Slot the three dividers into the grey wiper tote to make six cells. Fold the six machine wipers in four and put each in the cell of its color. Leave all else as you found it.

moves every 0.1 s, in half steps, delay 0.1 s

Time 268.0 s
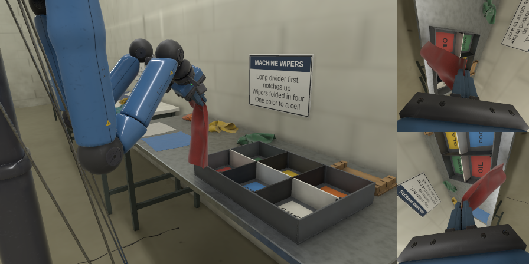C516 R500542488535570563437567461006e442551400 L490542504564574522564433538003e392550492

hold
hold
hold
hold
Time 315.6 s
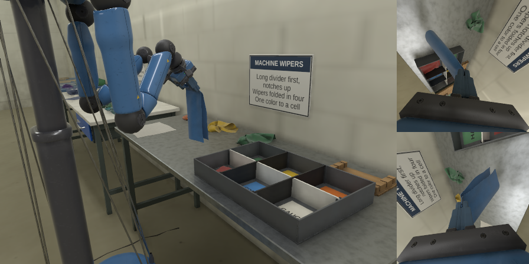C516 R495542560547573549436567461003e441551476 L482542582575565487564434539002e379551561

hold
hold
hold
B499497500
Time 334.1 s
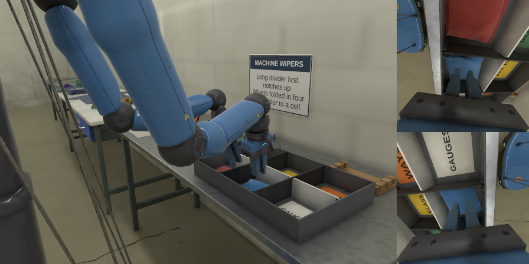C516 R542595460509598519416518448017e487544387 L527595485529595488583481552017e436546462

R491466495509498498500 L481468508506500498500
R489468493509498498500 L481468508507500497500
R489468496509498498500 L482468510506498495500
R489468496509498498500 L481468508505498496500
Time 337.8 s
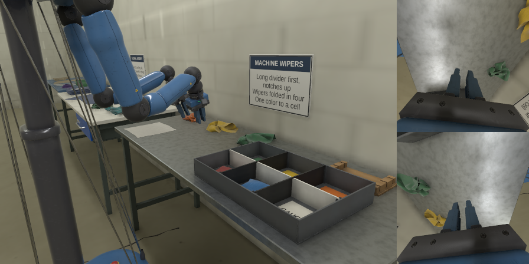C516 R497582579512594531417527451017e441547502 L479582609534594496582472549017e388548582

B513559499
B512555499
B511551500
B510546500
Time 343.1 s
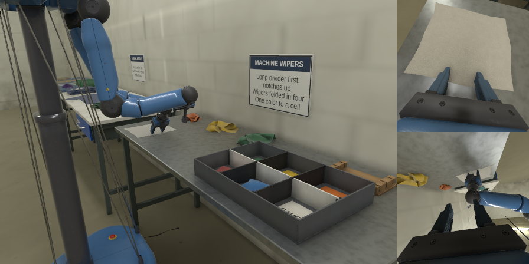C516 R472572606474543587404500471048e410551535 L429622679464574557584500554058e378546632

L500502500
L500504500
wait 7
L500504500499500498490
hold
hold
hold
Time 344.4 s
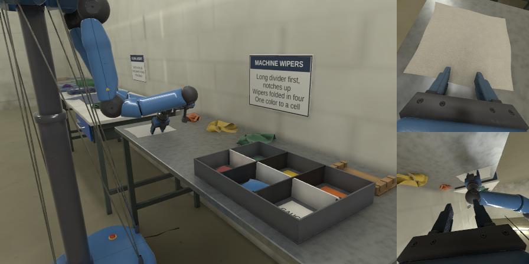C516 R472572606474543587404500471048e410551535 L429622679464574557584500554048e378546632

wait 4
L498506501500500500490
L498504501
hold
hold
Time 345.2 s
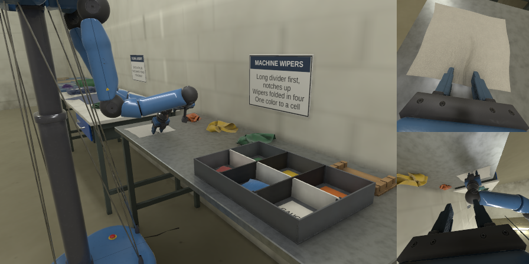C516 R472572606474543587404500471048e410551535 L429622679464574557584500554038e379546632

L498504501500500500497
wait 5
L497504500498500501490
hold
hold
hold
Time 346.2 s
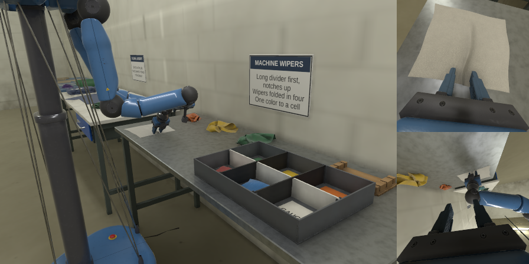C516 R472572606474543587404500471048e410551535 L429622679463574557584500554035e379546632

L498506501
hold
L497504500
hold
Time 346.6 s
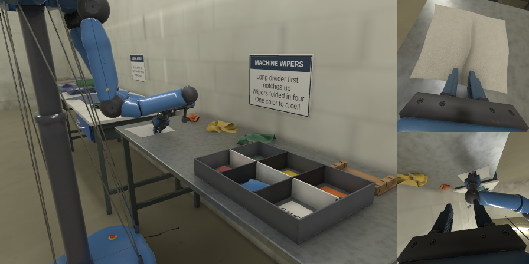C516 R472572606474543587404500471048e410551535 L429622679463574557584500554025e379546632

hold
hold
hold
L498504501499500498490
hold
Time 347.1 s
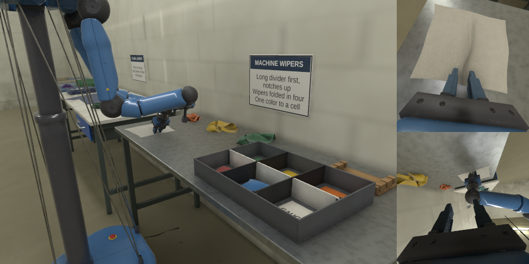C516 R472572606474543587404500471048e410551535 L429622679464574557584500554025e379546632

hold
hold
hold
L498506501500500500497
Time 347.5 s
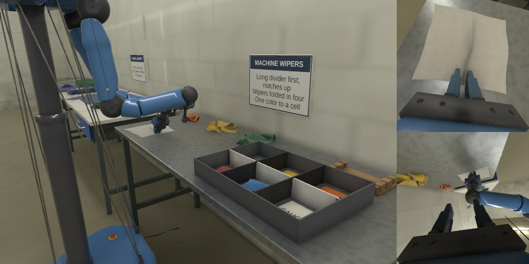C516 R472572606474543587404500471048e410551535 L429622679464574556584500554016e378546632

hold
L498504501
hold
hold
L498504501500500500493
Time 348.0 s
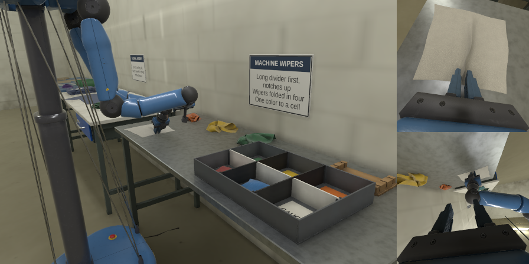C516 R472572606474543587404500471048e410551535 L429622679464574557584500554014e378546632

L497504500500500500493
L499504498498500501495
hold
hold
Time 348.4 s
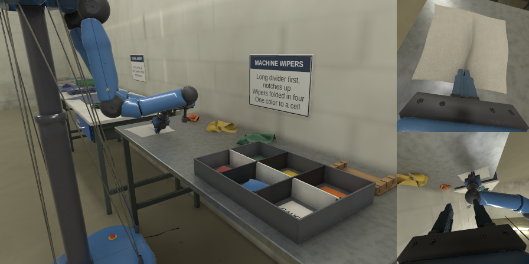C516 R472572606474543587404500471048e410551535 L429622679464574557584500554002e379546632

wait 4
L497506500
hold
hold
L498496501499502498500
L498486501497504497500
L501470502499506496500
L502458499501508494500
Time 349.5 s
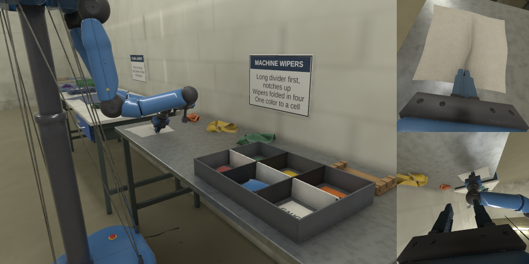C516 R472572606474543587404500471048e410551535 L429620679465575556585499553002e377547632

R500498500 L504446499499508493500
R500498503 L507438499497510490500
R499500506503500500500 L510436500497510487500
R500500510 L511436501497510487500
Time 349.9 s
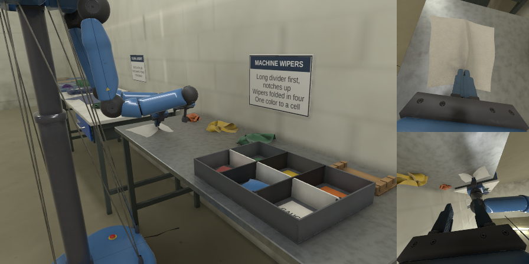C516 R472572607474543587404500471048e410551536 L431609679474578557588495547002e369549631

R500500510 L513436500497510487500
R500500510501500502500 L514438499497510487500
R499500511 L514438499499510486500
R499500511 L514436499499512486500
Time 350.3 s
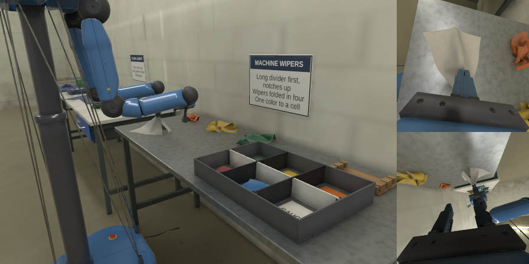C516 R472572609474541587404500471048e411551536 L433595679487581557591487540002e363550630

R499500514 L516436497497512487500
R497500518503500500500 L516436497497510487500
R493502523504500502500 L517438496496510485500
R490502529504502502500 L521438494496512485500
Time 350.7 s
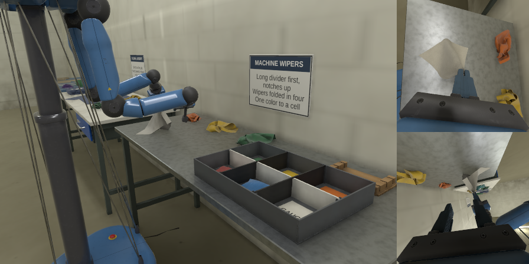C516 R472572613474540588404500471048e412550536 L437579678502583555592476532002e361550629

R488502533504502502500 L522436492496512485500
R487502534506502501500 L521436491496512485500
R488500536 L522438490495512484500
R488502536503504500500 L522438490495512484500
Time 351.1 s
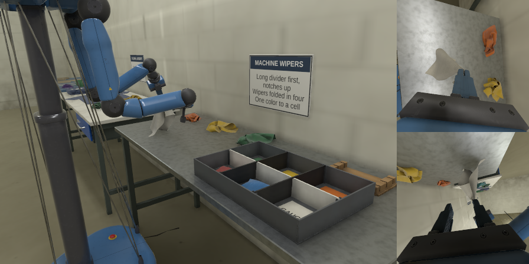C516 R469573620474536590404500473048e411551537 L442565676517584551591467525002e362550630

R490502532504504502500 L519446492497512487500
R489502524 L513456494498510488500
R492500519503500500500 L512466496498506491500
R494498512 L507476497498504494500
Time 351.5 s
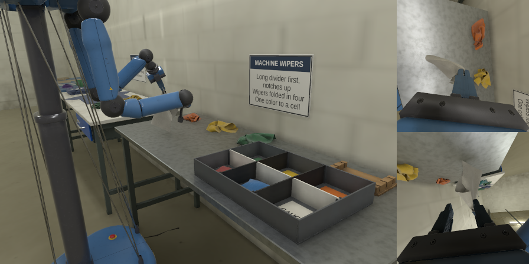C516 R467573627476534591403500474048e410551537 L446554674529583547589459518002e365550631

R498498507 L504488499
L502496499
hold
hold
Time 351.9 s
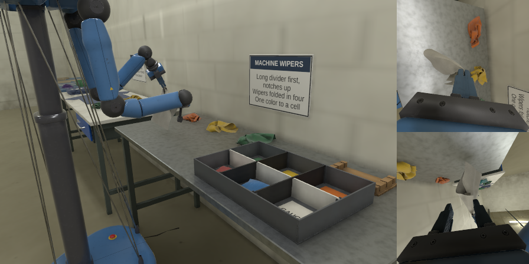C516 R466573628476534591403500474048e410551537 L447551674531583546589457518002e366549631

hold
hold
hold
hold
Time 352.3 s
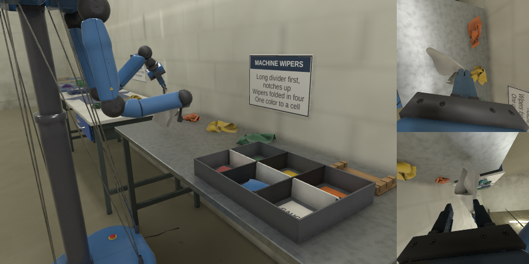C516 R466573628476534591403500474048e410551537 L447551674531583546589457518002e366549631

hold
hold
hold
hold
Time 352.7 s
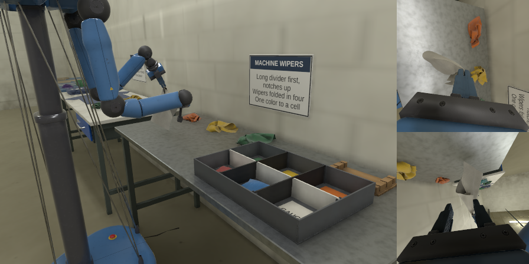C516 R466573628476534591403500474048e410551537 L447551674531583546589457518002e366549631

hold
hold
hold
hold
